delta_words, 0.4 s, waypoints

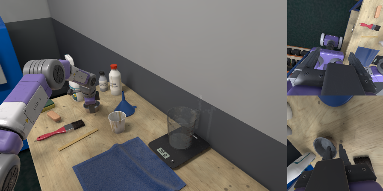R -293 615 942, -10 93 36, 22 37 -90, 26. L -638 204 495, 0 100 0, 83 0 56, 94. Camera 657, -1 50 87, 100 3 0

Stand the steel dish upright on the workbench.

R right 3 up 52 near 8 tipaway 0 L right 0
